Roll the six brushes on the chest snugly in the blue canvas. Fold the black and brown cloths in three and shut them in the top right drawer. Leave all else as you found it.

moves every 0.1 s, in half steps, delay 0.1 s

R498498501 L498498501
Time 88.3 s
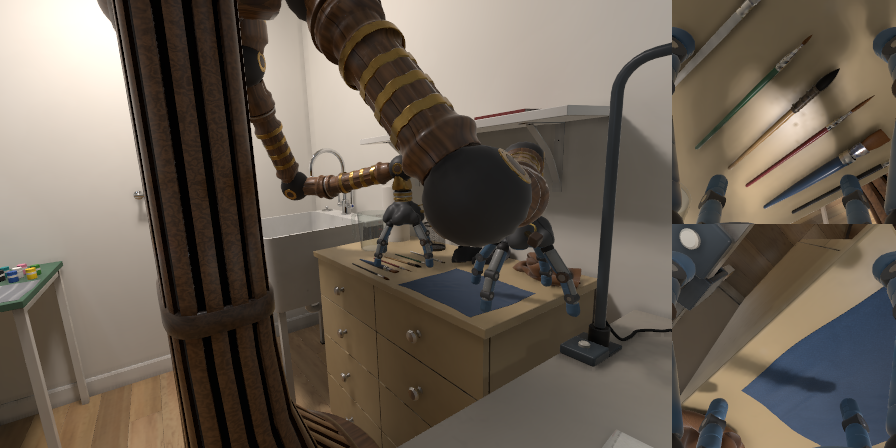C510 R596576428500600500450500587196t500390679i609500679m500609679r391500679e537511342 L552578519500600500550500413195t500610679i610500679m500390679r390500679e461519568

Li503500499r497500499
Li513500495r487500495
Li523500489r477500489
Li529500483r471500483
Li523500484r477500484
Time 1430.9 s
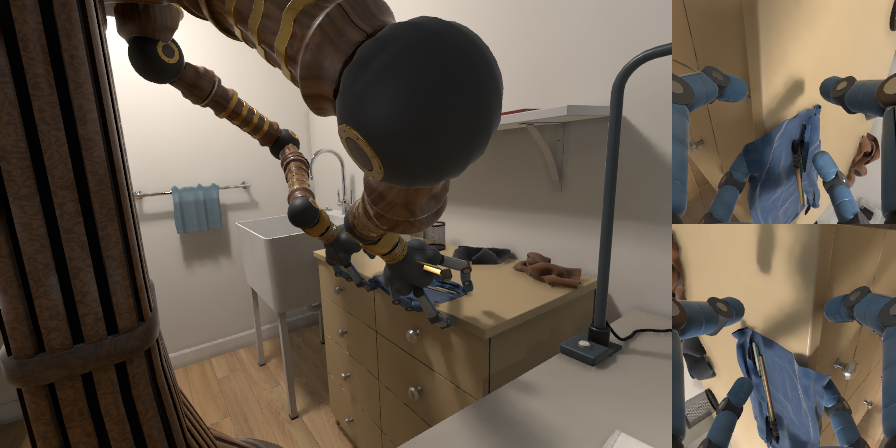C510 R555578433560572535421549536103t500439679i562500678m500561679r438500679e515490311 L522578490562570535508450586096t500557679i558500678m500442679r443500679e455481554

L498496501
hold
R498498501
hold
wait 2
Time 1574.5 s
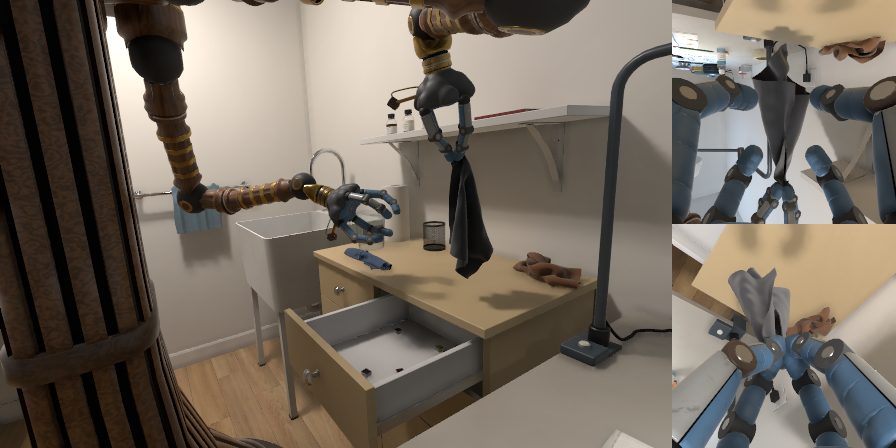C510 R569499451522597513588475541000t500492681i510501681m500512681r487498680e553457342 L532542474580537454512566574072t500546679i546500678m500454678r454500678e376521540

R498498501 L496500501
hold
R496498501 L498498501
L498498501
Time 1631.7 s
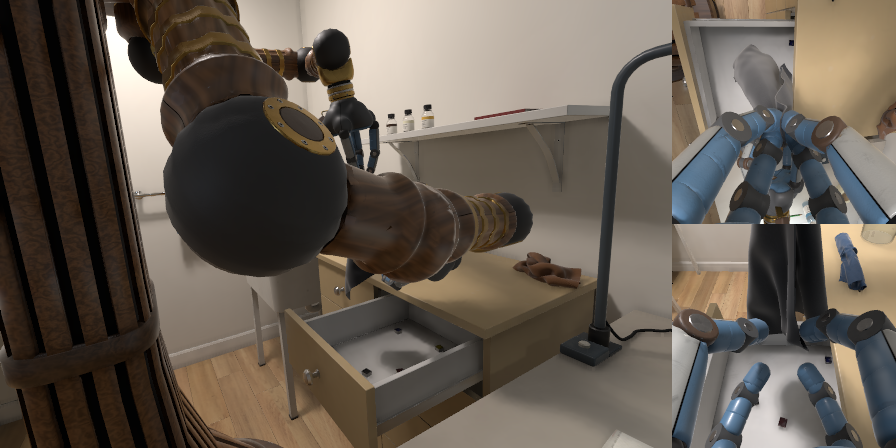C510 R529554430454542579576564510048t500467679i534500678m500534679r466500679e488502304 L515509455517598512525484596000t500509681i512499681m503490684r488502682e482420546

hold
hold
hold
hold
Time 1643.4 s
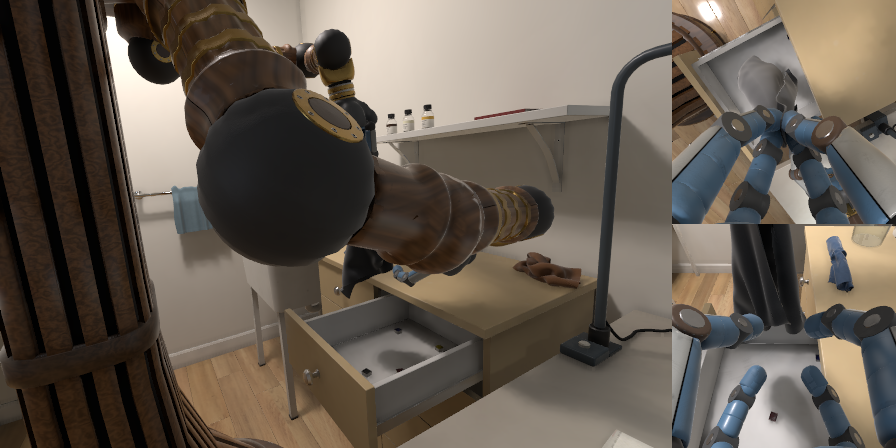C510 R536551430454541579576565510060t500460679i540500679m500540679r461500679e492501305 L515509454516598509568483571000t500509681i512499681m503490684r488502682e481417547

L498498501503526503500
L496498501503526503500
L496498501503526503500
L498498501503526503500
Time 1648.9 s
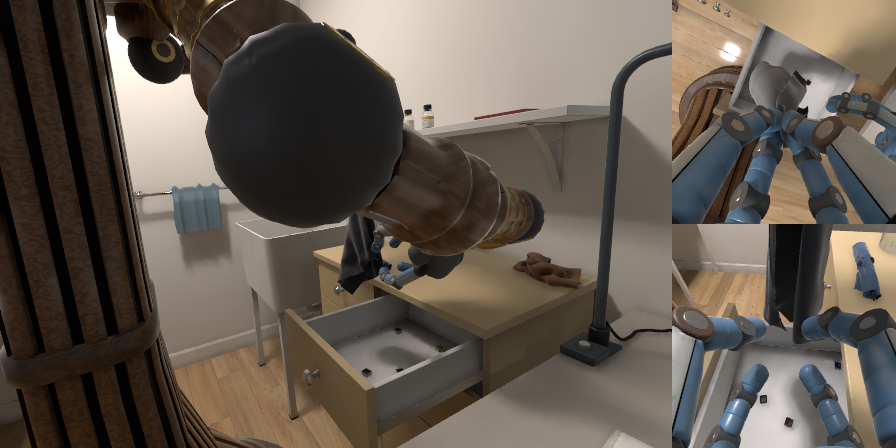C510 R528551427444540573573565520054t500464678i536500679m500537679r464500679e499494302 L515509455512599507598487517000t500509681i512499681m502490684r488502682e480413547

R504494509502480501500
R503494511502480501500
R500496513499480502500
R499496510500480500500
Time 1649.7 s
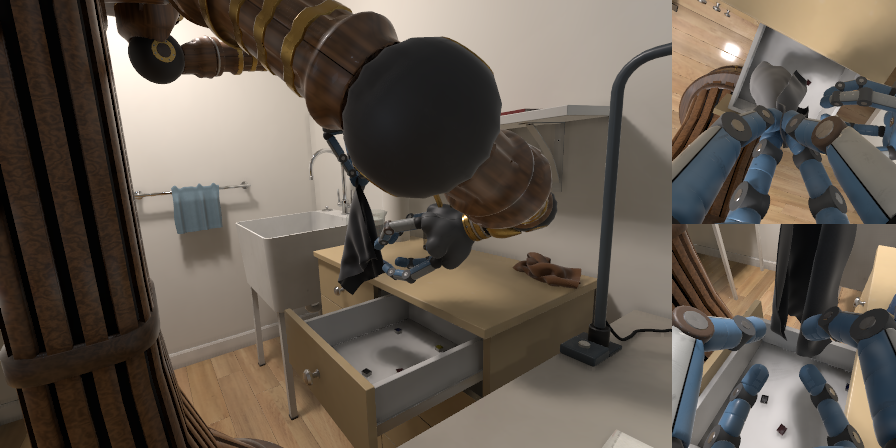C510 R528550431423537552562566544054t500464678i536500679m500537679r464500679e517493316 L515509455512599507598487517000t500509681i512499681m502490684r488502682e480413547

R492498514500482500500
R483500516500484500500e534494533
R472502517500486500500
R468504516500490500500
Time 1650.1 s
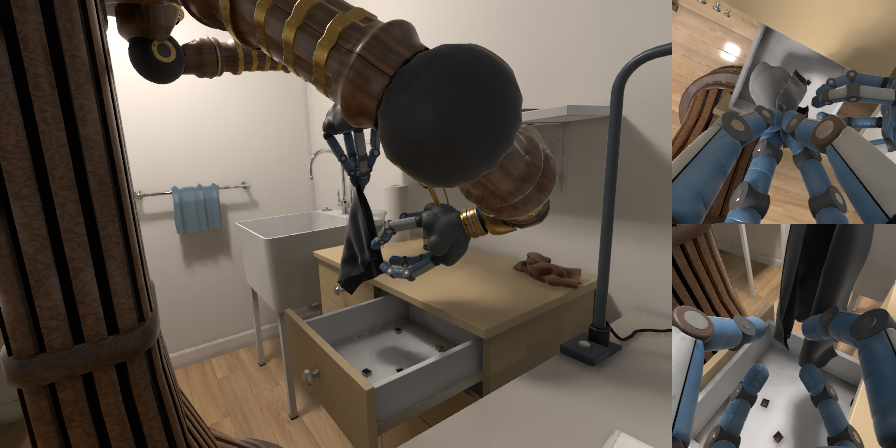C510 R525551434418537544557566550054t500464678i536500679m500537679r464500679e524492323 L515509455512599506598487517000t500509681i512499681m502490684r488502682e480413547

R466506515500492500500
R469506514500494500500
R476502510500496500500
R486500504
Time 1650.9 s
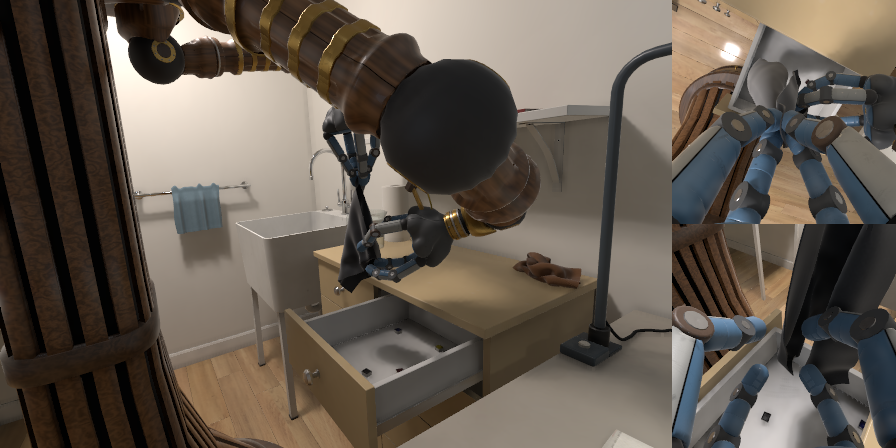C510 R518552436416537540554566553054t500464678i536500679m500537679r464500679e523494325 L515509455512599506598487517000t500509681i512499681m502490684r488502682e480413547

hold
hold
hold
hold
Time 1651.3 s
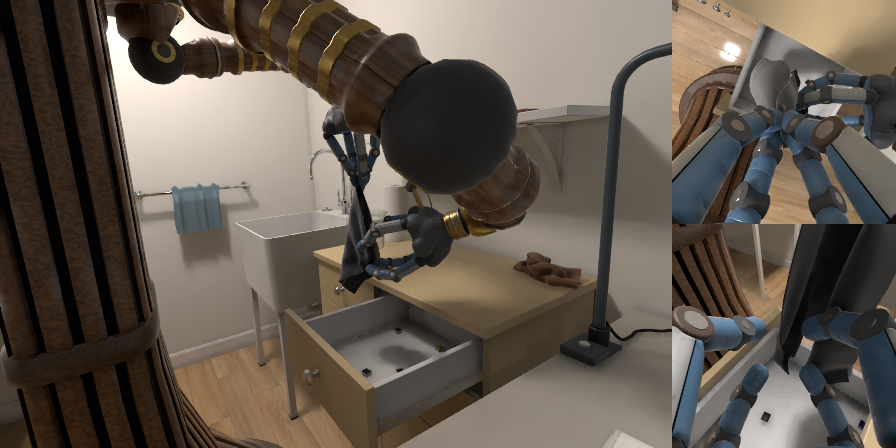C510 R518552437416537540554566553054t500464678i536500679m500537679r464500679e524494325 L515509455512599506598487517000t500509681i512499681m502490684r488502682e480413547

hold
hold
hold
hold
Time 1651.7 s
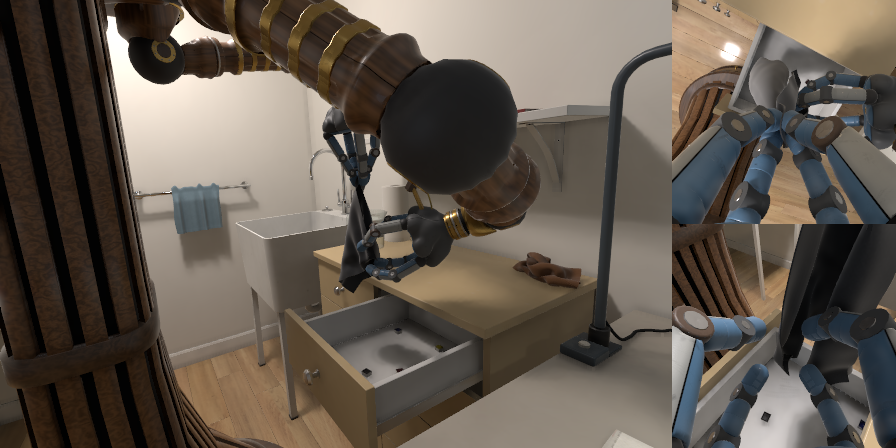C510 R518552437416537540554566553054t500464678i536500679m500537679r464500679e524494325 L515509455512599506598487517000t500509681i512499681m502490684r488502682e480413547

hold
hold
hold
hold
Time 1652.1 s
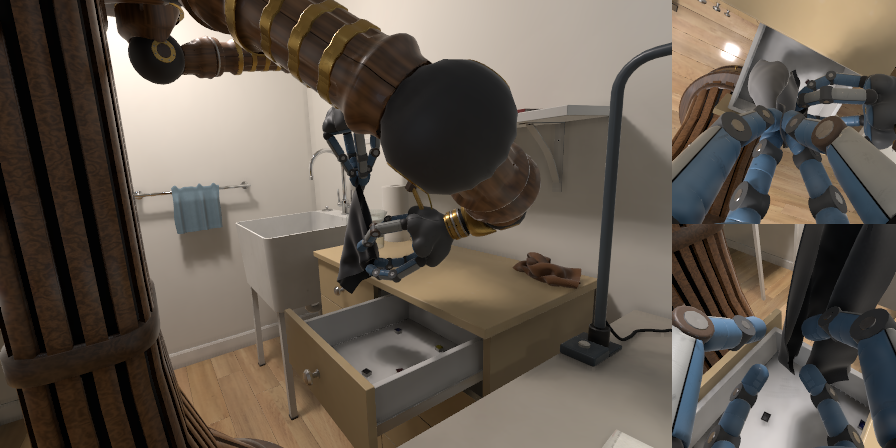C510 R518552437416537540554566553054t500464678i536500679m500537679r464500679e524494325 L515509455512599506598487517000t500509681i512499681m502490684r488502682e480413547

hold
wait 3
Rt500504500i495500500m500495500r504500500
hold
Rm500495500r504500500
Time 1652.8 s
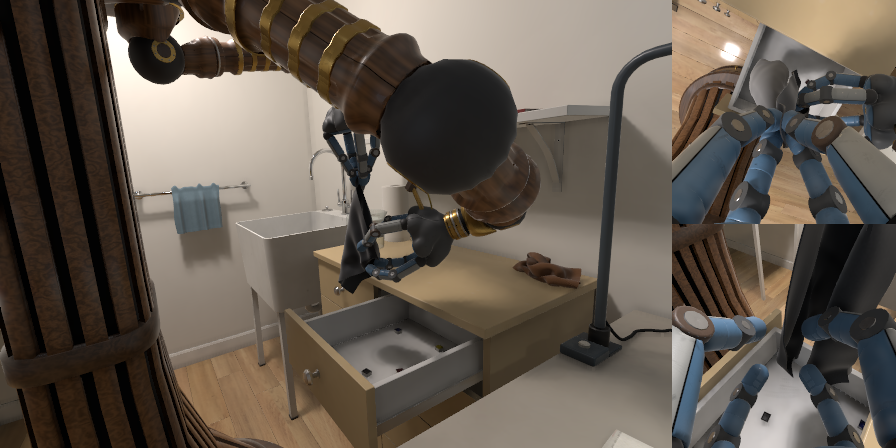C510 R518552437416537540554566553048t500467678i533500679m500534679r466500679e524494325 L515509455512599506598487517000t500509681i512499681m502490684r488502682e480413547

Rt500504500i495500500m500495500r505500500
Ri495500500m500495500
Rt500504500i495500500m500495500r505500500
Rt500504501i495500500m500495500r505500500
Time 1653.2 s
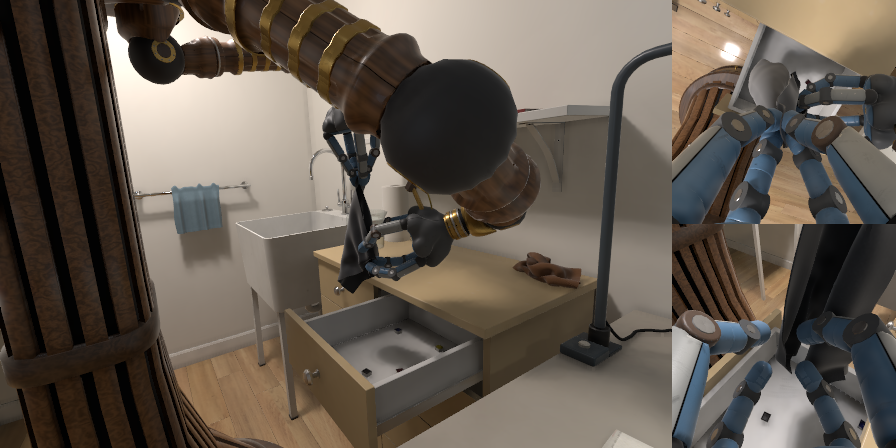C510 R518552437416537540554566553038t500471678i528500679m500528679r471500679e524494325 L515509455512599506598487517000t500509681i512499681m502490684r488502682e480413547

Rt500504501i495500500m500495500r505500500
Rt500504500i495500500m500495500r505500500
Rt500506500i495500500m500494500r505500500
Rt500506500i495500500m500494500r505500500
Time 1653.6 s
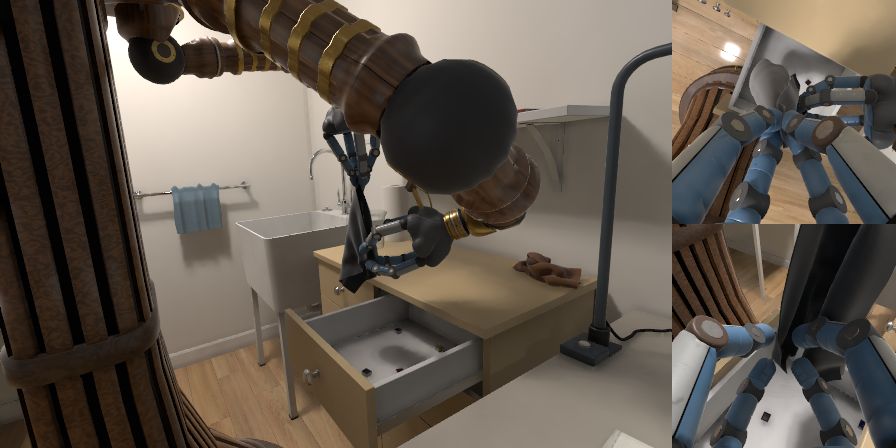C510 R518552437416537540554566553029t500475679i523500679m500523679r476500679e524494325 L515509455512599506598487517000t500509681i512499681m502490684r488502682e480413547

Rt500505500i495500500m500494500r505500500
Rt500506500i494500500m500494500r505500500
Rt500506500i494500500m500494500r505500500
Rt500505500i494500500m500493500r506500500
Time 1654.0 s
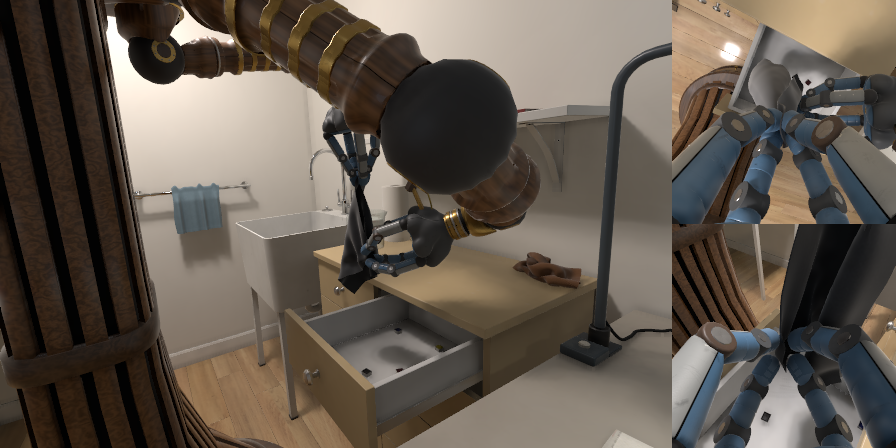C510 R518552437416537540554566553014t500483679i517500679m500517680r481500679e524494325 L515509455512599506598487517000t500509681i512499681m502490684r488502682e480413547

Rt500506499i494500499m500493499r506500499
Rt500506499i494500499m500492498r507500499
Rt500505499i493500499m500490500r507500499
Rt500502499i492499499m499496498r507500499
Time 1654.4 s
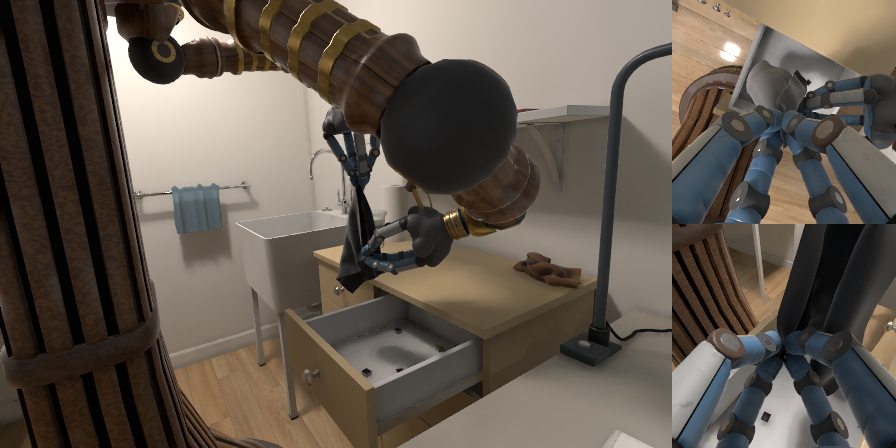C510 R518552437416537540554566553008t500485681i513501681m501513682r486500681e524494325 L515509455512599506598487517000t500509681i512499681m502490684r488502682e480413547

Rt500502498i490499500
Ri489499499r504500498
Rt500508496i490499493m499488495r509501495
Rt500513494i484499488m500480492r515501491
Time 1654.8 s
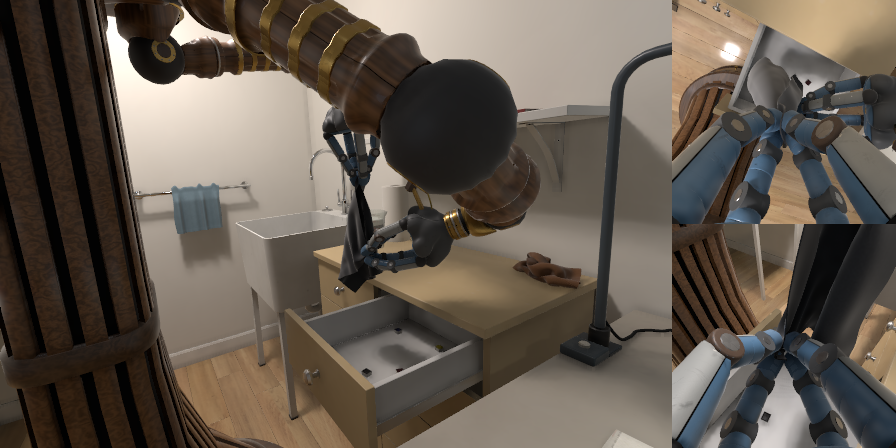C510 R518552437416537540554566553009t500484681i511501684m500513681r487500681e524494325 L515509455512599506598487517000t500509681i512499681m502490684r488502682e480413547

Rt500517491i478499483m500475487r521500487
Rt500517491i477498484m500474485r521499487
hold
Rr520498488
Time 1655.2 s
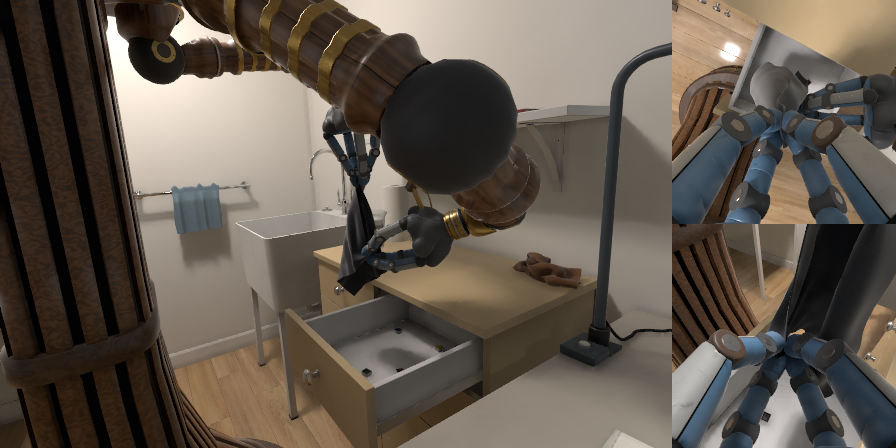C510 R518552437416537540554566553006t500486680i511502681m500511682r490502679e524494325 L515509455512599506598487517000t500509681i512499681m502490684r488502682e480413547

hold
hold
hold
hold
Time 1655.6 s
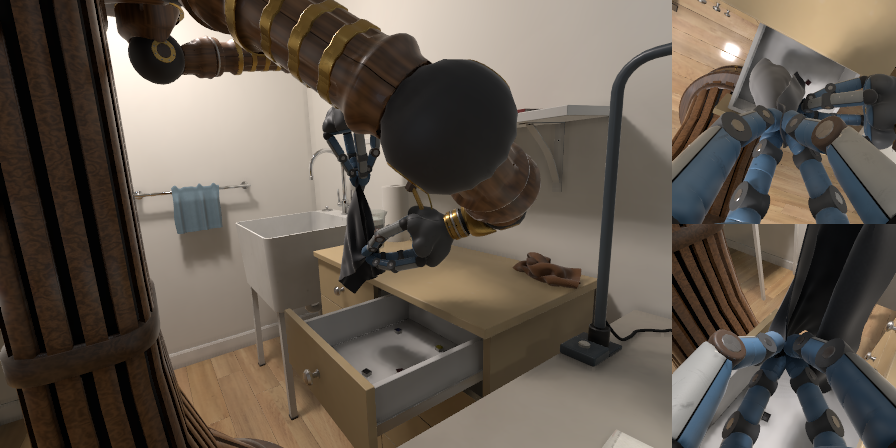C510 R518552437416537540554566553006t500486680i511502681m500511682r490502679e524494325 L515509455512599506598487517000t500509681i512499681m502490684r488502682e480413547

hold
hold
hold
hold
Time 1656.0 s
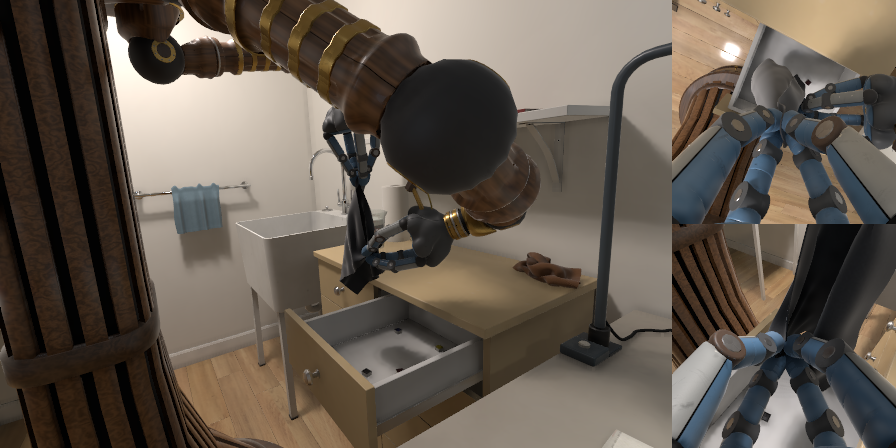C510 R518552437416537540554566553006t500486680i511502681m500511682r490502679e524494325 L515509455512599506598487517000t500509681i512499681m502490684r488502682e480413547

R498498499499500498500
L496500501500498500500
R499498498497500497500 L496500501500496500500
R499498496497502497500 L496500499500496500500
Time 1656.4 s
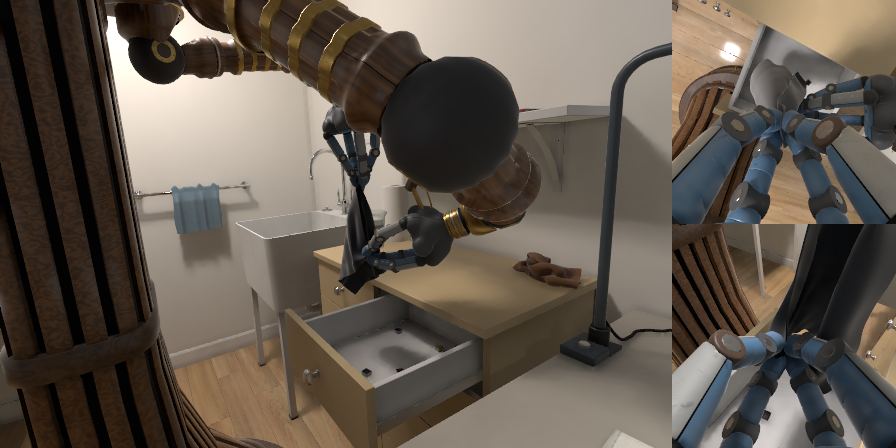C510 R518552436416538540555566552006t500486680i511502681m500511682r490502679e524493324 L515509455512599507598487518000t500509681i512499681m502490684r488502682e480413547

R500496494495504494500 L496500499500494500500
R500496492493504494500 L496502501500492500500
R503496488494504492500 L496502501498492499500e501502498
R503496488494506492500 L498504501498490499500
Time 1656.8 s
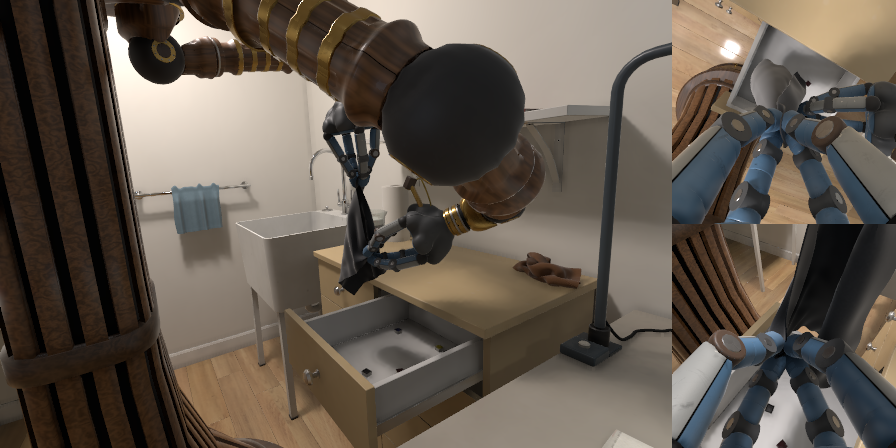C510 R519552434420544540559565548006t500486680i511502681m500511682r490502679e523491321 L514510454511599507596487524000t500509681i512499681m502490684r488502682e481414547

R504496487493506490500 L497504503498488499500
R504496487491506489500 L495506503498486499500
R505498485489506488500e506474479 L494508500498486499500
R505498485489508488500e506472479 L494510500499486502500
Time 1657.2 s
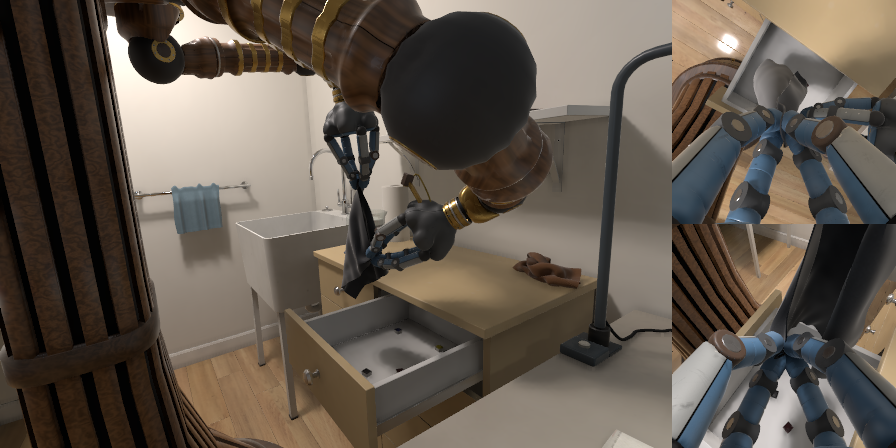C510 R521552431425553541566563540006t500486680i511502681m500511682r490502679e523486316 L514512455511599506593487533000t500509681i512499681m502490684r488502682e481415547

R505496483489508488500 L493512502499484502500
R508496481489508486500 L493514502498484499500
R508496481487508486500 L493516502498484499500
R506496479487508486500 L494516500498482499500
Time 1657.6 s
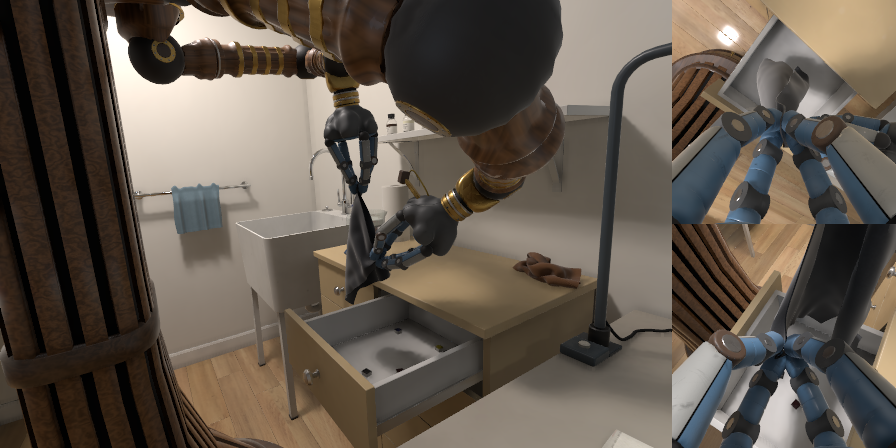C510 R523552428432562540574560532006t500486680i511502681m500511682r490502679e523480310 L514515455509599507589488543000t500509681i512499681m503490684r488502682e481418547

R506496479488510484500 L494516500498482499500e502514499
R506494479486510483500 L491518502498482499500e499516504
R506494481486510483500 L491522502498480501500e499520504
R508494481486510485500 L491524504498480501500e499524502
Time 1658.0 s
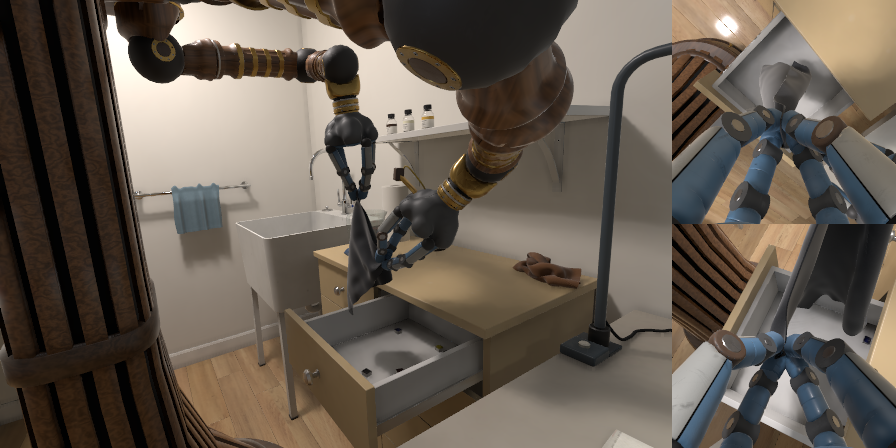C510 R526552422445574538583552519006t500486680i511502681m500511682r490502679e522473304 L512520455508599506581490557000t500509681i512499681m503490684r488502682e481422548

R508490481486508485500 L493522502498480499500e501522502
R505494485486510483500 L491526502496480499500e499522502
R505494485486510483500 L491526502496480499500
R502492486486510483500 L489526503498480501500
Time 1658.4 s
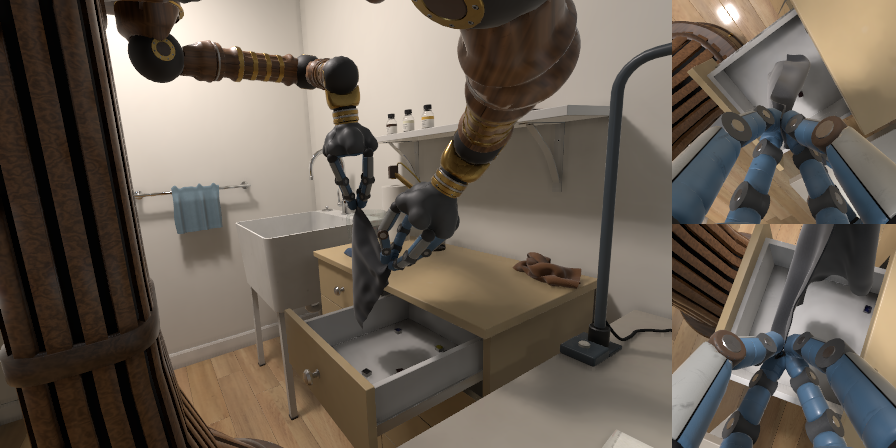C510 R528551419455583533589545509006t500486680i511502681m500511682r490502679e523465301 L511525455507600506573491568000t500509681i512499681m503490684r488502682e481427548

R504490487486510483500 L491526502498480501500
R501492488486510483500 L491528502498480499500
R500494492486508483500 L491530502498482499500
R500494494486508485500 L491530504498482499500
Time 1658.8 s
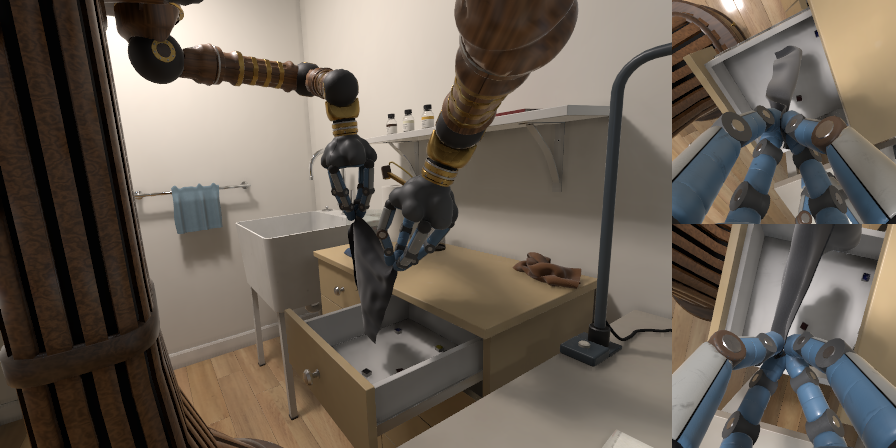C510 R530550415470592526595532497006t500486680i511502681m500511682r490502679e525459300 L510532455505600505561493579000t500509681i512499681m503490684r488502682e480433549

R500494494486510485500 L491528504498482499500
R499496498487510486500e519482512 L491528504498482499500
R496498499487508486500 L489528501498482499500
R497498497487508486500 L489528501498482501500
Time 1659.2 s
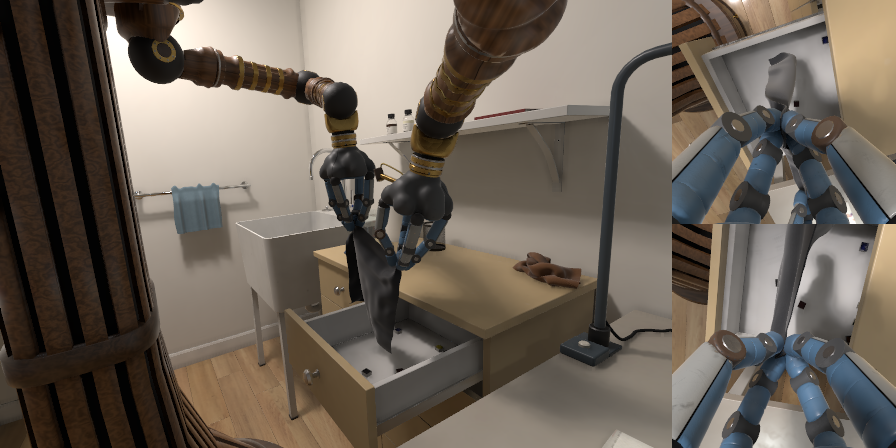C510 R530550414481597518597521487006t500486680i511502681m500511682r490502679e528456302 L508539456505600504549494587000t500509681i512499681m503490684r488502682e479439549

R494500498489508486500 L491526502498484501500e494520505
R494502500489506486500 L491526502498486499500
R495502503489506488500 L491524504498486499500
R495500503489506488500 L491522504498486499500
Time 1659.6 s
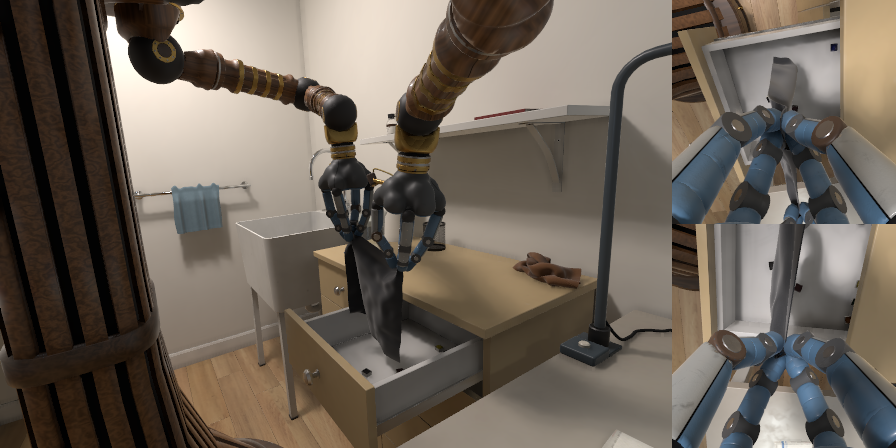C510 R530550414491599512598512481006t500486680i511502681m500511682r490502679e532456305 L507544456504600503540496592000t500509681i512499681m503490684r488502682e478444550

R493502502491506489500 L493520502498488499500
R493502502492506491500 L494518500498490499500
R496502501494504492500 L494516500500490500500
R495502503494504492500 L493516502500492500500
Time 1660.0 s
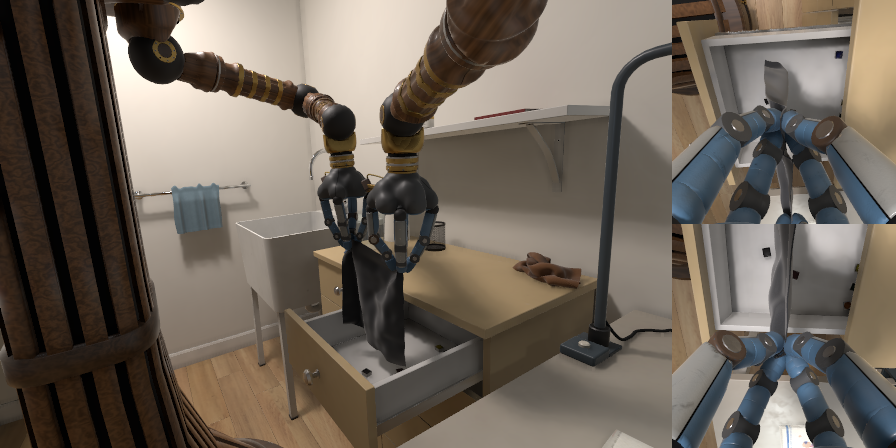C510 R530551414498600506597503476006t500486680i511502681m500511682r490502679e534457309 L506549456503600502531497595000t500509681i512499681m503490684r488502682e476448550

R495502503493504494500 L493512502498494499500
R495500503495502496500 L493508502498494499500
R496500501497502497500 L496506501
L496504501500498500500
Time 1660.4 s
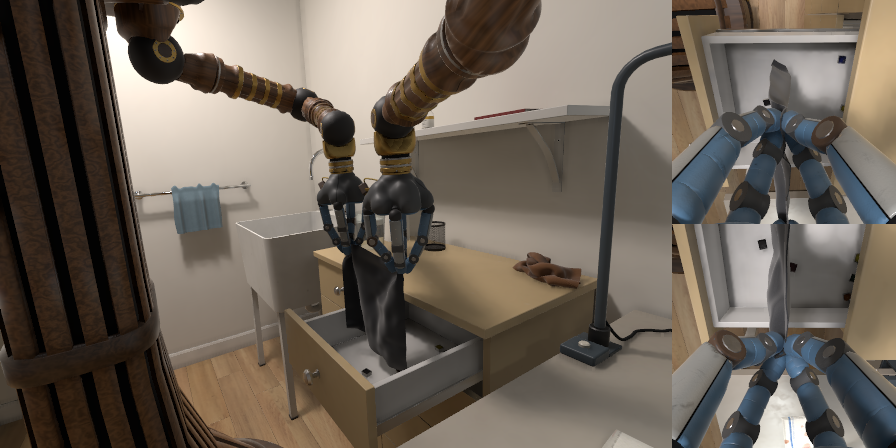C510 R530551414502600502597499474006t500486680i511502681m500511682r490502679e536458311 L505551456503600502527498596000t500509681i512499681m503490684r488501682e475450551

hold
hold
hold
hold
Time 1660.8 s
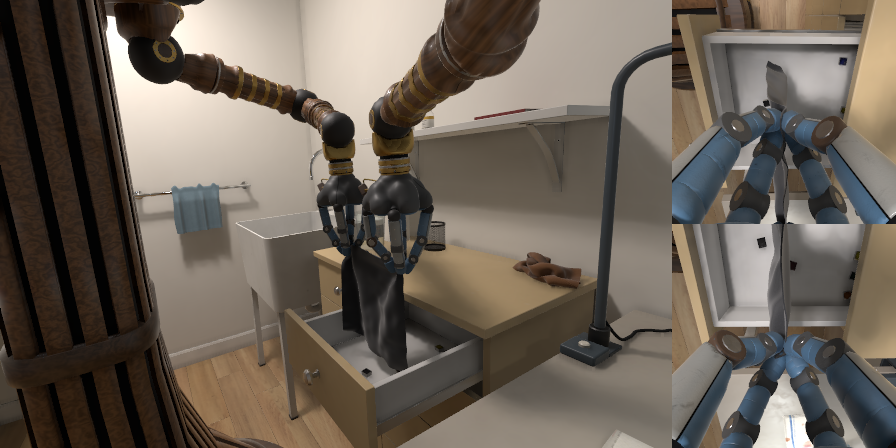C510 R530552414502600502596498474006t500486680i511502681m500511682r490502679e536458311 L505552456503600502526497597000t500509681i512499681m503490684r488501682e475451551

hold
hold
L498498499
hold
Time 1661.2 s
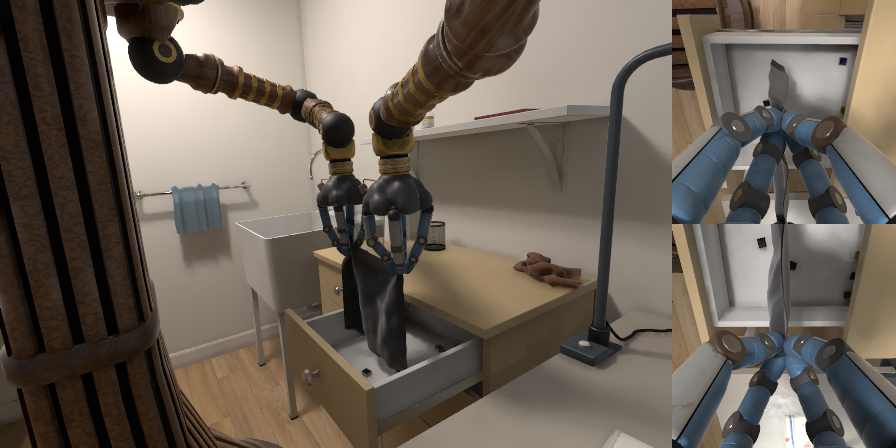C510 R530552414502600502596498474006t500486680i511502681m500511682r490502679e536458312 L505552456503600502526497597000t500509681i512499681m503490684r488501682e475451551

hold
hold
hold
hold
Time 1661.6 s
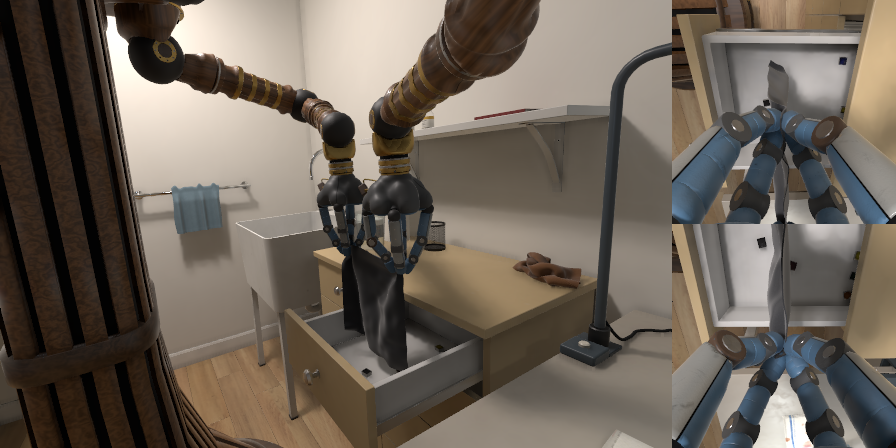C510 R530552414502600502596498474006t500486680i511502681m500511682r490502679e536458312 L505552456503600502526497597000t500509681i512499681m503490684r488501682e475451551

hold
hold
R498502501 L498502501
R498506501 L498506501
R499510502 L498510501
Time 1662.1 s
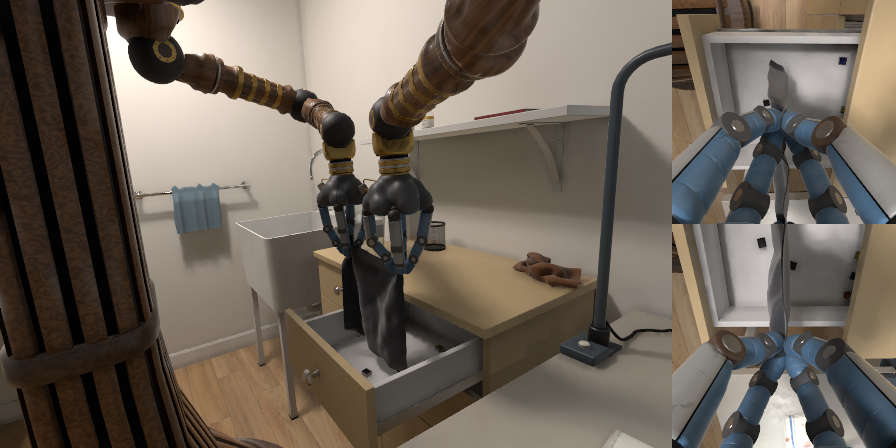C510 R530552414502600502596498474006t500486680i511502681m500511682r490502679e536459312 L505552456503600502526497597000t500509681i512499681m503490684r488501682e475451550

R499512502e506500508 L499510502
R498512499e504500507 L499512502
R498514499498500501500 L499514504499500502500
R498518499 L497518503
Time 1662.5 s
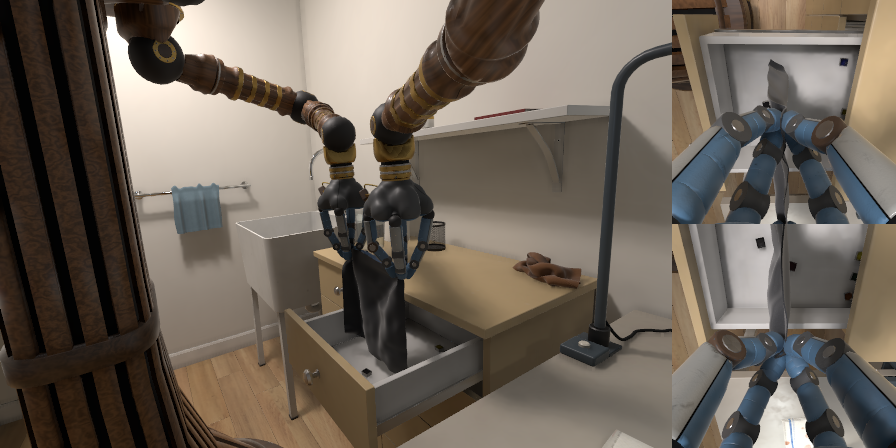C510 R530556414502600501596499474006t500486680i511502681m500511682r490502679e536460313 L505555457502600502526498596000t500509681i512499681m503490684r488501682e475453550

R499520502 L498520501e501506498
R500520500500500500500 L498520501498500501500
R498522499499500502500 L498520501
R498522499 L498522501
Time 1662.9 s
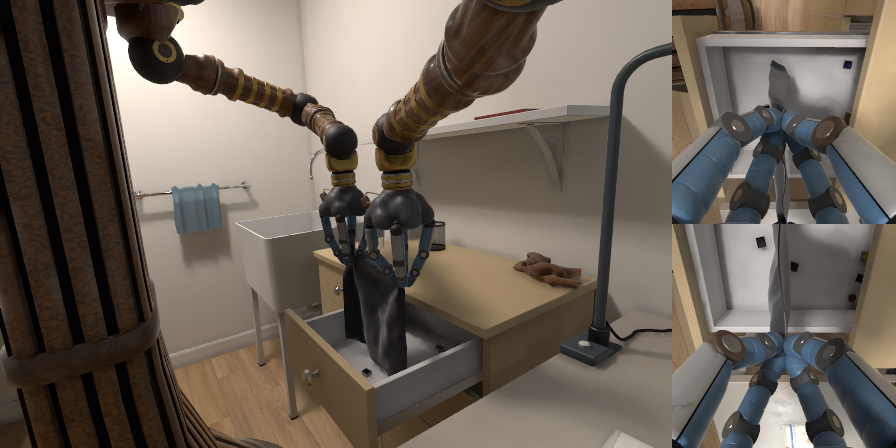C510 R530561414501600501597500474006t500486680i511502681m500511682r490502679e536462314 L506560457501600501526499597000t500509681i512499681m502490684r488501682e475455550

R498520501499500502500 L496522501499500502500
R494520498 L494520500
R489520495 L490518497
R482518491 L481518492
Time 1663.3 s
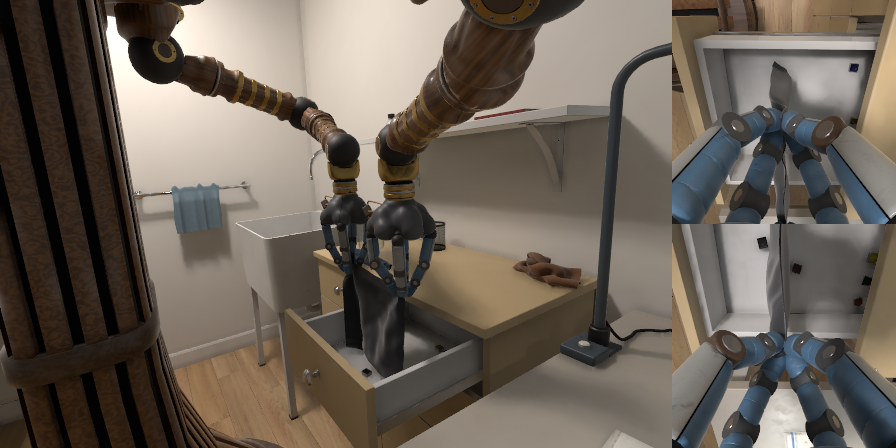C510 R530565414500600500596501474006t500486680i511502681m500511682r490502679e535465314 L505565457500600500526500596000t500509681i512499681m502490684r488501682e474458549

R478516489 L476516489
R476512489 L474512488
R474508488e495502496 L474508488
R474506488 L474506488
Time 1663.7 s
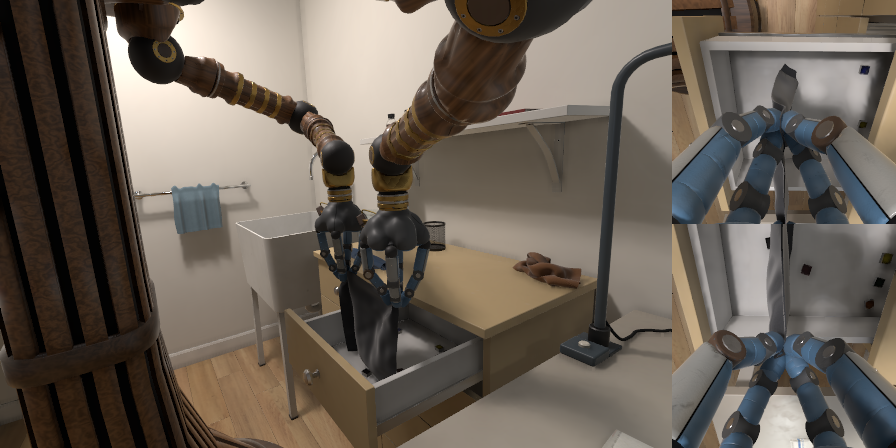C510 R525569411500600501597500474006t500486680i511502681m500511682r490502679e533467312 L500568454500600500526500597000t500509681i512499681m502490684r488501682e474461548

R475504486 L474506488
R475502486 L473504486e504506493
R473502486 L473502486e504504493
R473504486 L474502488e502506494
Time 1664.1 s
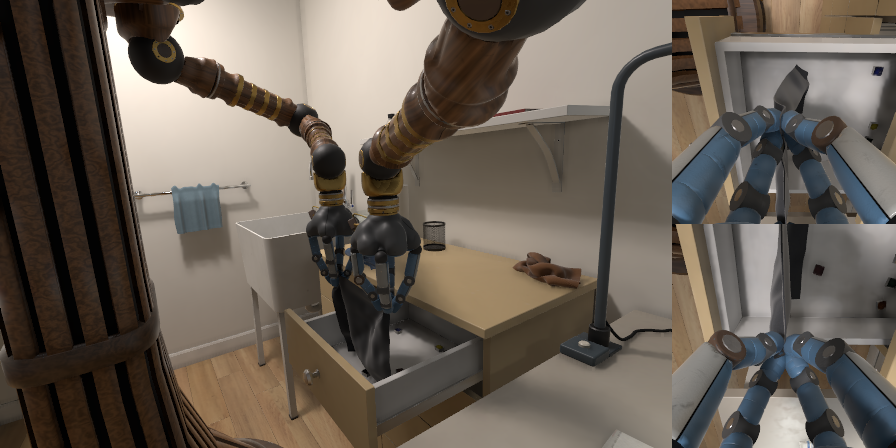C510 R520570408500600501597500474006t500486680i511502681m500511682r490502679e530467309 L495569451500600500526500596000t500509681i512499681m502490684r488501682e474463546

R472504488 L474504488
R474504488 L474506488
R476506489498500501500 L474506488
R474508488 L474508488498500501500
